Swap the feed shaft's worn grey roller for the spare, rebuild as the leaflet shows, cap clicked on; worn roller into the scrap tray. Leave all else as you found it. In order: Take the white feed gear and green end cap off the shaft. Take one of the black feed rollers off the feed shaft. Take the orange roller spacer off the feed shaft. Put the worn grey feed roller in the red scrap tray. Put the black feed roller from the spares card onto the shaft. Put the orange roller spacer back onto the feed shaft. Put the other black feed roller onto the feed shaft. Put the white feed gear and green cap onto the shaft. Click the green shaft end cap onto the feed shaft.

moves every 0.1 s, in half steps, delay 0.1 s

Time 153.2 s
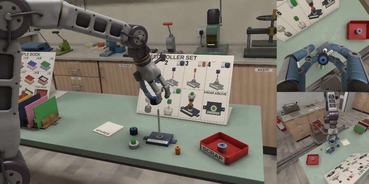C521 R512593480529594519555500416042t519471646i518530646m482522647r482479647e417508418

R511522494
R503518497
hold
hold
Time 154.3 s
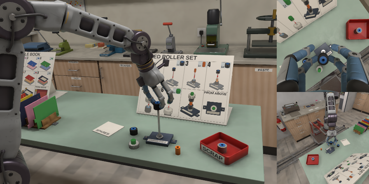C521 R514598479529594519554500416042t519471646i518530646m482522647r482479647e419508419

R500542500
R500560500
R500570500
R500572500
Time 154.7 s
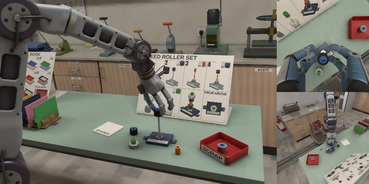C521 R514606479529594519554500416042t519471646i518530646m482522647r482479647e422509420

R500572500
R500568500
R500552500
R500532500
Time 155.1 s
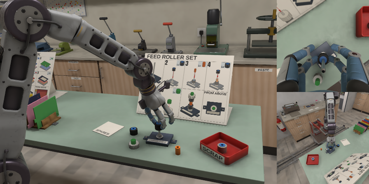C521 R514621479529594519554500416042t519471646i518530646m482522647r482479647e428511424

R498516499
hold
R500500500
hold
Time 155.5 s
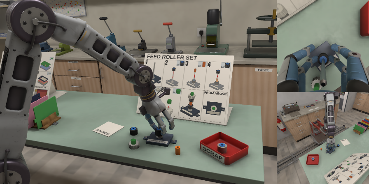C521 R514625479529594519554500416042t519471646i518530646m482522647r482479647e429512425

hold
Rm500511500r500488500
Rm500512500
Rr500489499
Rm500508500r500492500
Rm500500499r500499500
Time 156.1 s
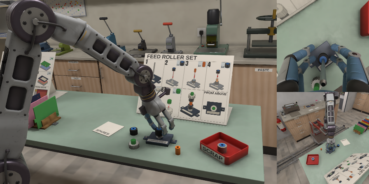C521 R514625479529594519554500416042t519471646i518530646m482531647r482470647e429512425

Rm500497500r500502500
hold
hold
Rm500499500
Rr500501500
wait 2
R500484500t500503500i500497500m500496500r500503500
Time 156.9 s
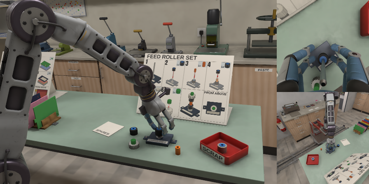C521 R514625479529594519554500416042t519471646i518530646m482530647r482470647e429512425

R500466500i500494499m500493499r500506499
R500432500t500514496i500478494m500478493r500522494
R500410500t500501500i500499500m500499500r500502500
R500390500i500503501
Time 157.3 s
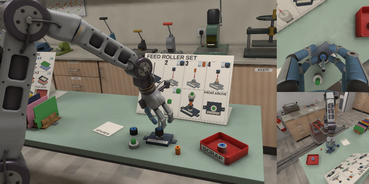C521 R514616479530594519554500416023t519479645i518518644m482518644r482482644e427511423

R501394496
R509418482500504500500
R521452463500508500500
R537490437500516500500
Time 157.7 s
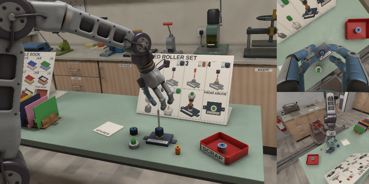C521 R515597477530594519552500415035t519474646i518525646m482525647r482475646e419508418

R546516419501520498500
R549542412501524498500
R544556418501524498500
R535574438499516497500
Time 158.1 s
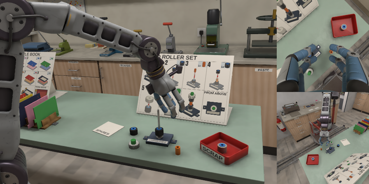C521 R524601461533593515540501408035t519474646i518526646m482526647r482475646e422508416

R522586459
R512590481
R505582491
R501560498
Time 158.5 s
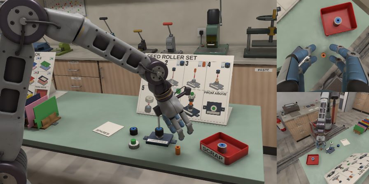C521 R528618453534593513535500407035t519474646i518526646m482526647r482475646e429511416

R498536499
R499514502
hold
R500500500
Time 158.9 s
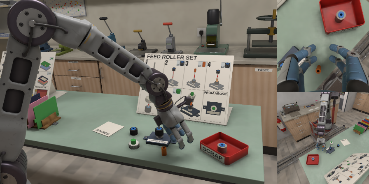C521 R528625453535593513535500406035t519474646i518526646m482526647r482475646e433512418

hold
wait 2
R496490500
R485482501
R461482500499498502500
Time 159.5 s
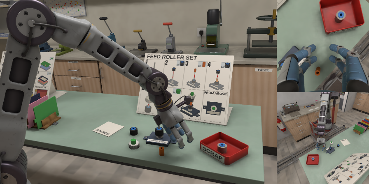C521 R528624453535593513535500406035t519474646i518526646m482526647r482475646e433512418

R440492500499496502500
R435502501499494504500
R446508501
R468514500
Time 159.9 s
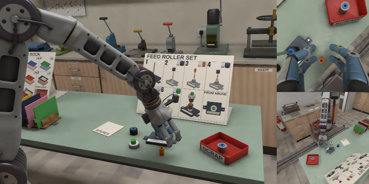C521 R516623453533593513538500408035t519474646i518526646m482526647r482475646e425509416

R487514499
R498512499
hold
hold
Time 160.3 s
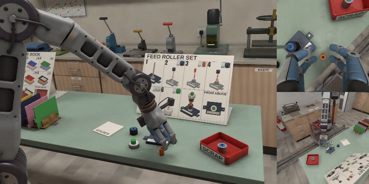C521 R514625453533594513538500408035t519474646i518526646m482526647r482475646e424509415

hold
R502512501500498500500
R502524501
R500532500
R500530500
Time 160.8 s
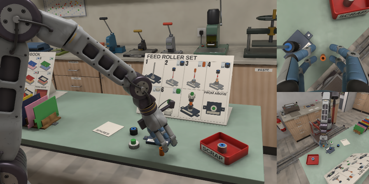C521 R514628453532594513539500408035t519474646i518526646m482526647r482475646e425509416

R500518500
hold
R500500500
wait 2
Rm500490501r500510501
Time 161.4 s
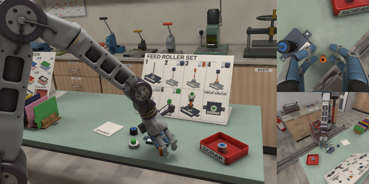C521 R514631453532594513539500408035t519474646i518526646m482526647r482475646e428510417

Rm500486498r500514498
Rm500485497r500514497
Rm500484495r500515495
Rm500485495r500514495
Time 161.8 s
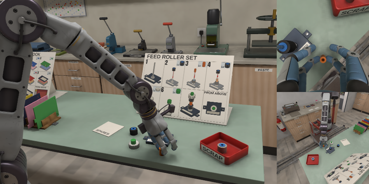C521 R514631453532594513539500408035t519474646i518526646m482515646r482485645e428510417

Rm500484494r500514495
Rm500485494r500514495
hold
Rr500515495
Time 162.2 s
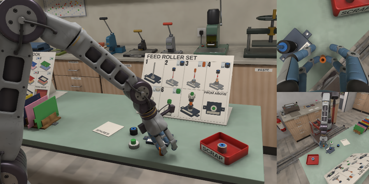C521 R514631453532594513539500408035t519474646i518526646m482513646r482486646e428510417

hold
hold
R500488500
R500470500
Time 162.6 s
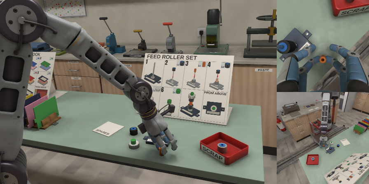C521 R514631453532594513539500408035t519474646i518526646m482513646r482486646e428510417

R500442500
R500418500
R500400500
R499392502
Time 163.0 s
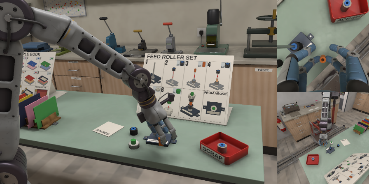C521 R514618453533594513539500408035t519474646i518526646m482513646r482486646e422508414

R499392508
R500398522
R501422548500492500500
R502448574500484500500
